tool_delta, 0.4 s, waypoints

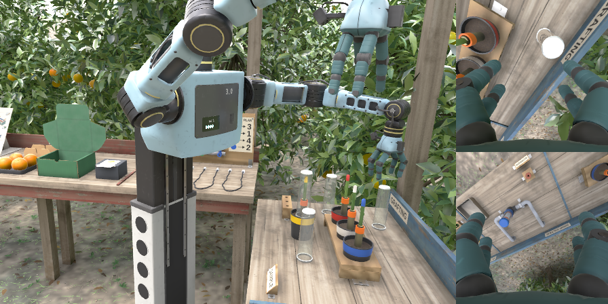R 222 37 605, 0 100 0, 60 0 80, 112, tips 19 -66 131, 19 66 131, -19 66 131, -19 -66 131. L 556 367 1167, -2 100 3, 93 1 37, 76, tips 19 46 131, 19 -46 131, -19 -46 131, -19 46 131. Base. Camera 592, 1 25 97, 100 -3 0

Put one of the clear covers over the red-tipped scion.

R501500500500500500500 L527538530498496526501t500500500i500500500m500500500r500500500 B500500500
